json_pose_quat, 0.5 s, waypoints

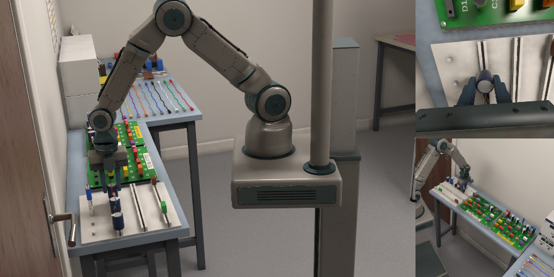R 535 116 51, 1 0 -100, -95 -32 -1, 30. Base. Camera 104 1454 725, 9 -93 -36, -100 -7 -6
{"arm": {"position": [0.535, 0.116, 0.051], "rotation": [0.003, -0.814, 0.581, -0.004], "gripper": 0.030}, "base": [0.000, 0.000, 0.000]}

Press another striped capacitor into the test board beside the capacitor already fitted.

{"arm": {"position": [0.535, 0.114, 0.071], "gripper": 0.000}}
